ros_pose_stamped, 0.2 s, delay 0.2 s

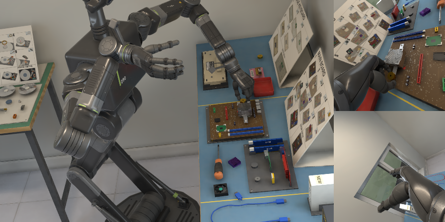R 456 -266 652, 87 49 1, 49 -87 -5, 96, tips 15 -12 123, 21 106 124, 4 106 125, -13 107 122, -28 104 102. L 403 332 46, -1 -1 -100, -91 41 0, 16, tips 16 -25 124, 15 -69 125, 7 -43 70, -9 -40 63, -22 -40 56. Base. Camera 1125 -1438 1435, -43 68 -59, 89 43 -16
right_pose: {position: {x: 0.4557, y: -0.2663, z: 0.6517}, orientation: {x: -0.687, y: -0.160, z: -0.682, w: 0.195}}
right_gripper: {position: 0.0960}
right_thumb: {thumb_x: 0.0149, thumb_y: -0.0120, thumb_z: 0.1231}
right_index: {index_x: 0.0211, index_y: 0.1057, index_z: 0.1242}
right_middle: {middle_x: 0.0039, middle_y: 0.1063, middle_z: 0.1253}
right_ring: {ring_x: -0.0125, ring_y: 0.1067, ring_z: 0.1216}
right_little: {little_x: -0.0282, little_y: 0.1044, little_z: 0.1022}
left_pose: {position: {x: 0.4030, y: 0.3318, z: 0.0458}, orientation: {x: 0.545, y: -0.839, z: 0.004, w: 0.006}}
left_gripper: {position: 0.0162}
left_thumb: {thumb_x: 0.0161, thumb_y: -0.0247, thumb_z: 0.1240}
left_index: {index_x: 0.0154, index_y: -0.0686, index_z: 0.1255}
left_middle: {middle_x: 0.0066, middle_y: -0.0433, middle_z: 0.0698}
left_ring: {ring_x: -0.0095, ring_y: -0.0404, ring_z: 0.0629}
left_little: {little_x: -0.0217, little_y: -0.0395, little_z: 0.0564}
base: {forward: 0.0000, left: 0.0000, turn_left: 0.000}

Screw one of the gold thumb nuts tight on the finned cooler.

right_pose: {position: {x: 0.4553, y: -0.2664, z: 0.6517}, orientation: {x: -0.687, y: -0.160, z: -0.681, w: 0.195}}
left_pose: {position: {x: 0.4035, y: 0.3317, z: 0.0460}, orientation: {x: 0.762, y: -0.648, z: 0.005, w: 0.006}}
left_gripper: {position: 0.0168}
left_thumb: {thumb_x: 0.0149, thumb_y: -0.0246, thumb_z: 0.1240}
left_index: {index_x: 0.0153, index_y: -0.0683, index_z: 0.1254}
left_middle: {middle_x: 0.0066, middle_y: -0.0438, middle_z: 0.0736}
left_ring: {ring_x: -0.0095, ring_y: -0.0404, ring_z: 0.0658}
left_little: {little_x: -0.0218, little_y: -0.0396, little_z: 0.0591}
